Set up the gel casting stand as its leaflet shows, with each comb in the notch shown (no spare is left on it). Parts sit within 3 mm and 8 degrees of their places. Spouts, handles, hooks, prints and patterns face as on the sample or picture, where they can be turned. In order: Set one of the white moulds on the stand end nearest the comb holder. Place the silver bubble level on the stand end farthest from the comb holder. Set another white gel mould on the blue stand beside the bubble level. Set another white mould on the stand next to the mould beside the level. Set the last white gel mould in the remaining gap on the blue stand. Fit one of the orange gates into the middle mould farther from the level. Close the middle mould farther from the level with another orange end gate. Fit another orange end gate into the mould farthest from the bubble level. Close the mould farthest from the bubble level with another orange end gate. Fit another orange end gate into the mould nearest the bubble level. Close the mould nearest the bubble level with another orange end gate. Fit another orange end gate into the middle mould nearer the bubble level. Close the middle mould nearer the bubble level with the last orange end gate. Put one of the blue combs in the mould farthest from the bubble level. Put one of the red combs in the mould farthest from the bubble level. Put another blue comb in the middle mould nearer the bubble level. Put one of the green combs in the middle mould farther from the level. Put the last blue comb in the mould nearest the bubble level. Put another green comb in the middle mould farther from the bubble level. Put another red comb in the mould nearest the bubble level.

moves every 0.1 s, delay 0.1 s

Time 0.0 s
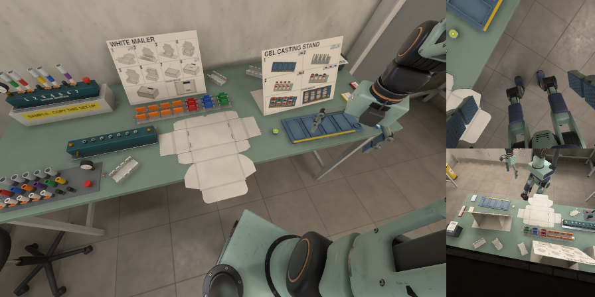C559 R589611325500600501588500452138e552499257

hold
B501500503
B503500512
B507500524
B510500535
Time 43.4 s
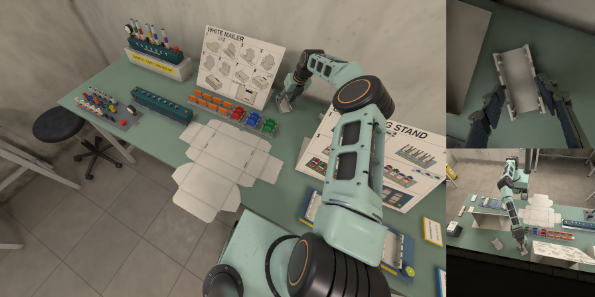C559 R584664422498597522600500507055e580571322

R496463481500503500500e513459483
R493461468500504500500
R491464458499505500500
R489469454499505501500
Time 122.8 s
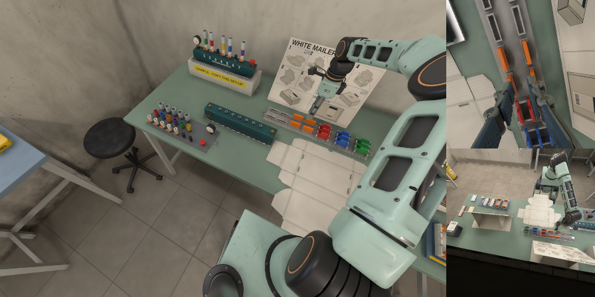C559 R600648390500600500550501587024e591549308

R492522513e497520511
R499514503
R500505501
hold
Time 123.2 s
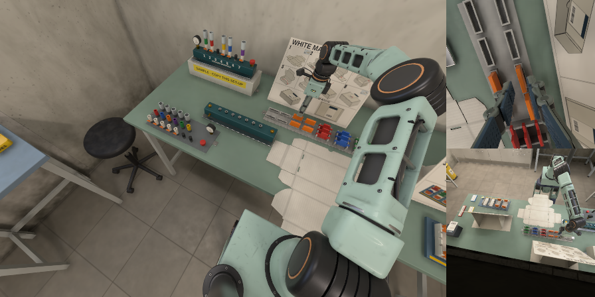C559 R596656397500600500550500587024e588558314

hold
R500505500500499500500
R500511500
R500515500
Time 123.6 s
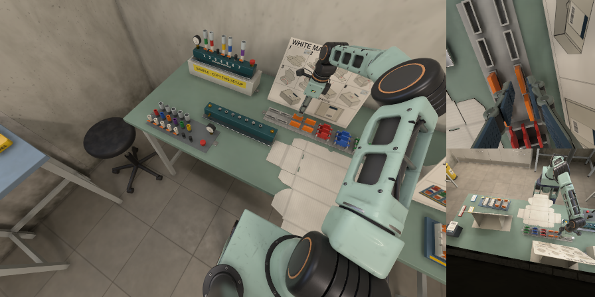C559 R596657397500600500549500587024e588559315

R500515500
R500510500
R500504500
R500501500
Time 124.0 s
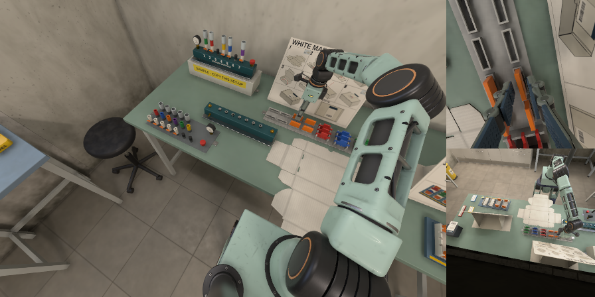C559 R596662397500600500549500587024e589561316

hold
R500500500500500500476
hold
R500500500
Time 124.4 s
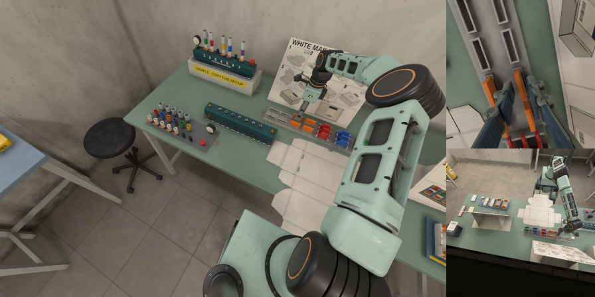C559 R596662397500600500549500587016e589561316

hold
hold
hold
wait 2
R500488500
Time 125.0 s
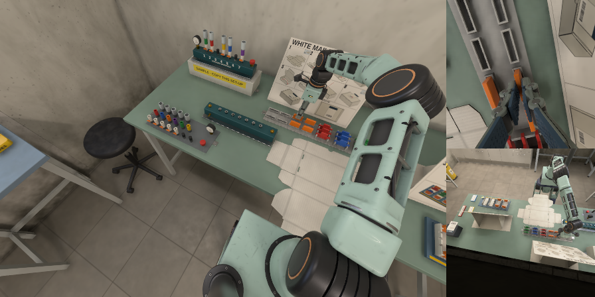C559 R596662397500600500549500587007e589561316

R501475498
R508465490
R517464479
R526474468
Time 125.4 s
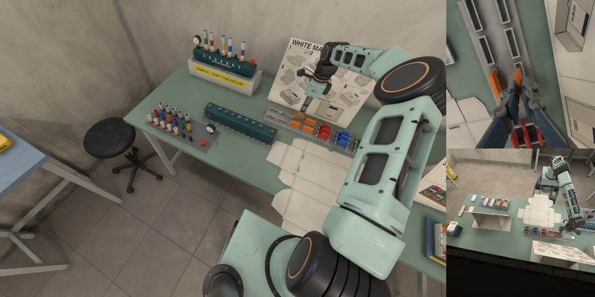C559 R597653396500600500549499587008e589555313

R532489460499501501500
R535498456
R535500457e522484467
R535500456e520485466
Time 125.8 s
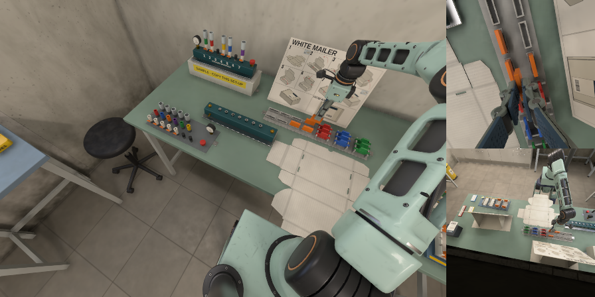C559 R610646380500600501550500587007e597543299

R535500456e517486467
R535500456500501500500e515488468
R535500456
R535499456
